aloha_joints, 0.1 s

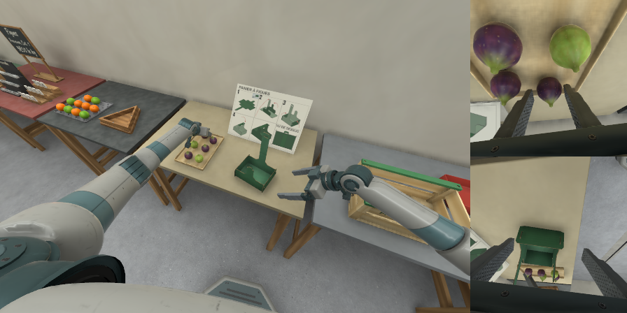R joints 40 47 -60 112 65 -51 -13, 571 -116 917, 28 60 -75, -91 41 -1, 128. L joints 47 27 -43 51 35 -41 17, 878 372 836, 67 0 -74, 0 100 0, 57. Torso joints 834. Base. Head 13 49. Camera 132 17 1555, 64 14 -76, 22 -98 0
[0.813, 0.468, -0.749, 0.899, 0.610, -0.720, 0.302, 0.45, 0.691, 0.823, -1.054, 1.957, 1.128, -0.887, -0.234, 1.00, 0.834, 0.000, 0.000, 0.000, 0.219, 0.854]

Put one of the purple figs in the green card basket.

[0.815, 0.468, -0.749, 0.894, 0.613, -0.718, 0.298, 0.42, 0.691, 0.823, -1.054, 1.957, 1.129, -0.887, -0.234, 1.00, 0.834, 0.000, 0.000, 0.000, 0.219, 0.854]
